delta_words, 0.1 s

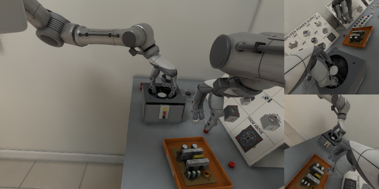R 181 285 373, 0 100 0, -21 0 98, 28, tips 15 28 134, 26 73 135, 7 73 135, -11 44 71. L 103 342 612, 1 100 -5, -93 3 36, 32, tips 13 -16 134, 16 -83 136, 7 -47 79, -11 -43 70. Base. Camera 438, 3 50 86, 100 -7 0

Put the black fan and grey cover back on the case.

R right 0 close 1t500500500i500500500m500499500r500500500 L left 2 up 19 near 1 tipaway 2 open 2t500501500i499498500m500499501r500500501 B500500500
